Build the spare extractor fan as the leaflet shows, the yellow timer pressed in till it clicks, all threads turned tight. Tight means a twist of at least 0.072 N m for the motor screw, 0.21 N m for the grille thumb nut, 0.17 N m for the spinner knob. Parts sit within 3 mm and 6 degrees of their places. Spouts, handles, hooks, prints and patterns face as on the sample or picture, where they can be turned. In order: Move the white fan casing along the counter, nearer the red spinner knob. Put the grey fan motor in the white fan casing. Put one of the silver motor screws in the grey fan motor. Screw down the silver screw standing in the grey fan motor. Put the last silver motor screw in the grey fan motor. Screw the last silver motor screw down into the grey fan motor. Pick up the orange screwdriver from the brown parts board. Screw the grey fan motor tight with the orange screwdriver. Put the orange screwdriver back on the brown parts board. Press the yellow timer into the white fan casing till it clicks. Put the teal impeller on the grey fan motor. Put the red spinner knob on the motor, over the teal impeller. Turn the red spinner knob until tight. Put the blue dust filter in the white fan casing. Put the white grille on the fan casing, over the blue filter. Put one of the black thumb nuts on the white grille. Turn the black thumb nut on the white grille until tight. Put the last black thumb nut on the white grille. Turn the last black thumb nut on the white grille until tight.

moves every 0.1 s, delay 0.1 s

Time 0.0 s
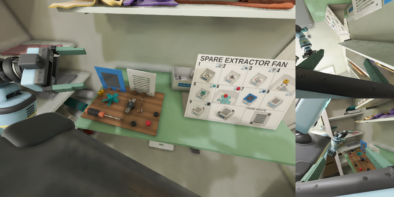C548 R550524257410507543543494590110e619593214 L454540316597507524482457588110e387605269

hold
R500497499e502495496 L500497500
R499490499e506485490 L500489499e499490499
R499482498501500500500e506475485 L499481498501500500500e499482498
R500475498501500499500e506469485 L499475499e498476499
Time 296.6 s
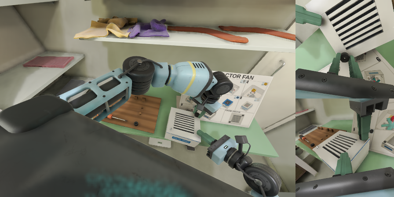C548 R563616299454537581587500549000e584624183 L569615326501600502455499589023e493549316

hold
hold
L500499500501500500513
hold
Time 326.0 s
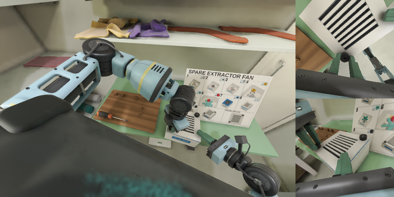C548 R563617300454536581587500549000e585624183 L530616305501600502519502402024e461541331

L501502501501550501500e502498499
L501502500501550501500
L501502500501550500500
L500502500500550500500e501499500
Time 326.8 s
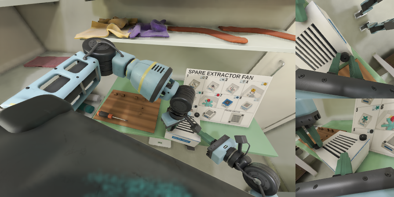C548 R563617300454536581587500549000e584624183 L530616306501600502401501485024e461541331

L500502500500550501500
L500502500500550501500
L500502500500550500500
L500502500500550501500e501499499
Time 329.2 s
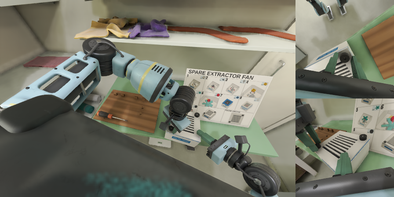C548 R563617300454536581587500549000e584624183 L530616305501600502431499572036e462540331

L500500500500449500500
L500501500500449499500e500499500
L500501500500449499500
L501500501500448500500
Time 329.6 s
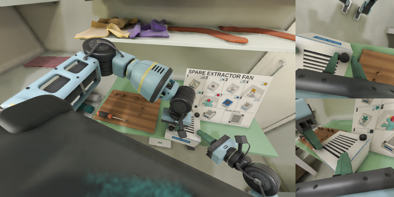C548 R563617300454536581587500549000e584624183 L530616305501600502400501503036e462540331

L501500501500449500500e501500499
L500500500500449500500
L500500500500449500500
L500501500500449500500e500500501
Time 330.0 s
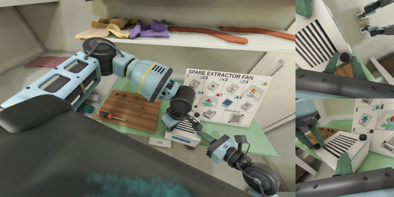C548 R563617300454536581587500549000e585624183 L530616306500600502434502425036e462541331

L500500500500449499500
L500500500500449499500
L501500501500448500500e500499500
L500501501500448500500
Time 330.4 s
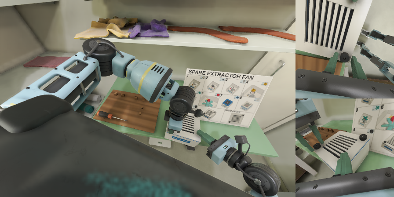C548 R563617300454536581587500549000e584624183 L530616305501600503496503400036e462541331

L500500500500449500500
L500500500500449499500e500500500
L500501500500449499500
L500501500500449500500
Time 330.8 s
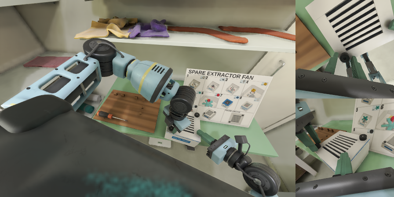C548 R563617300454536581587500549000e584624183 L530616305501600503568502427036e462541331

L501500500499449500500e500500500
L501500501500449499500
L500500501500449499500
L500501500500449500500e500500500
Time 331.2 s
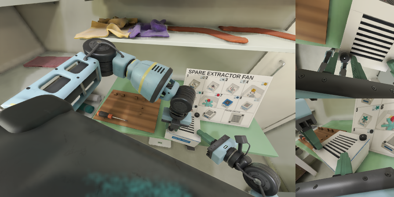C548 R563617300454536581587500549000e584624183 L530616306501600502600499496036e461542331

L500500500500450500500
L501500500500457500500
L500501500500467500500
L500500501500482500500
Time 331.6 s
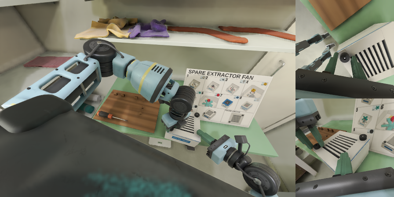C548 R563617300454536581587500549000e584624183 L530616305500600502576498564036e462542331

hold
hold
L500500500500500500480
hold
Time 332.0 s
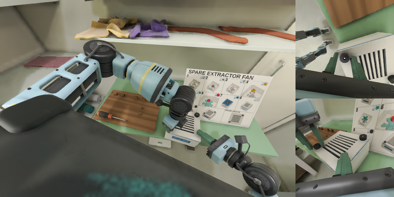C548 R563617300454536581587500549000e584624183 L530616305500600502573498568030e461542331

hold
hold
L501500500500502500500e501496500
L501500500500513500500e501496500
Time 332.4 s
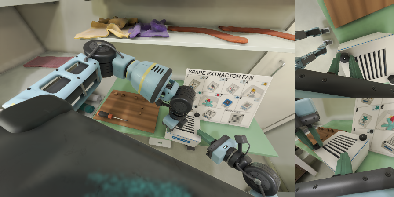C548 R563617300454536581587500549000e584624183 L530616305500600502573498568024e462542331

L500500500500527500500
L500500500500539500500
L500500500500547500500e500499500
L500500500500550500500
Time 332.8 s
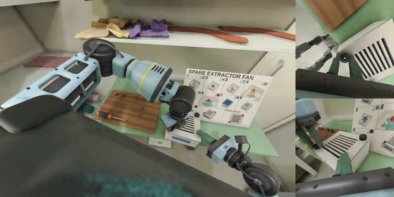C548 R563617299454536581587500549000e584624183 L530616305501600502596499528024e461541331

L500500500500551501500
L500500500500551501500e501498499
L500500500500551501500
L500500500500552501500
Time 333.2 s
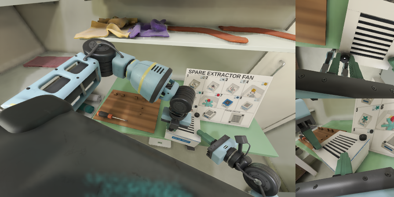C548 R563617300454536581587500549000e584624183 L530616305501600502588500453024e462541331

L500501500500552501500e501499500
L500500500500551501500
L500500500500551501500
L500500501501551501500e502498499
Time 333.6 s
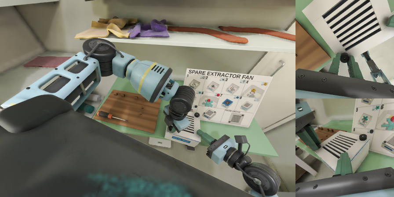C548 R563617300454536581587500549000e584624183 L530616305501600502520501402024e461542331

L500500501501551501500
L500500501501551501500
L500500501501551501500e502497500
L500500501501552501500
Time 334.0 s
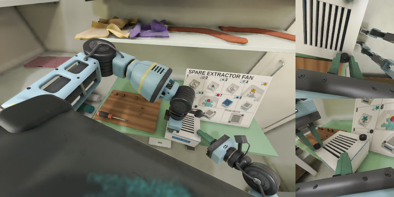C548 R563617300454536581587500549000e584624183 L530616305501600502454502411024e462541331

L500501501501552500500
L500500501500551500500e500498500
L500500501500551500500
L500501501500551500500
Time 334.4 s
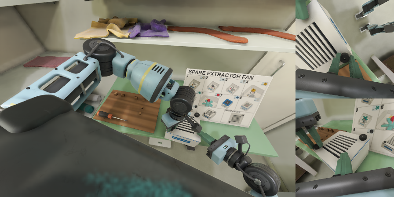C548 R563617300454536581587500549000e584624183 L530616305501600502405501470024e462540331

L500501501500551500500e500499499
L500500501500551500500
L500500500500552501500
L500500500501552501500e502499500
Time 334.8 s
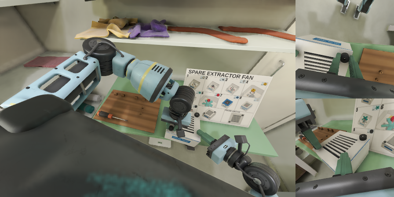C548 R563617300454536581587500549000e585624183 L530616306501600502411500546024e462541331

L501501500500551501500
L501501500500551501500
L501500500501550500500e501498499
L501501500501543500500
